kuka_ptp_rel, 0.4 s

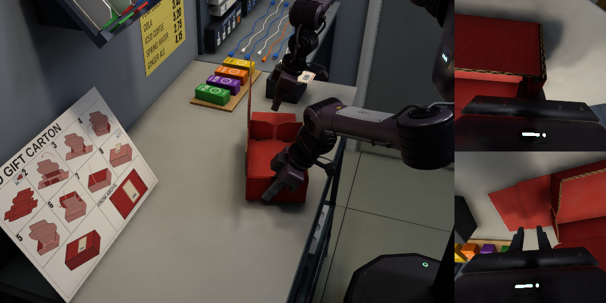R joints 96 53 -106 110 -73 -17 160, 506 -244 99, 29 -8 -95, 26 97 0, 26. L joints 86 29 -110 96 -50 -33 144, 569 74 33, 52 -7 -85, 12 99 0, 9. Torso joints 765. Base. Camera 727 1039 891, -5 -80 -60, -100 6 -1

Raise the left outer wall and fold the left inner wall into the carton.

R: PTP_REL {A1 -0.01, A2 -0.14, A3 0.00, A4 -0.17, A5 -0.01, A6 0.05, A7 -0.02}
L: PTP_REL {A1 -1.40, A2 0.49, A3 -0.65, A4 -0.68, A5 2.02, A6 -0.74, A7 -1.02}
L: GRIP(0.0)
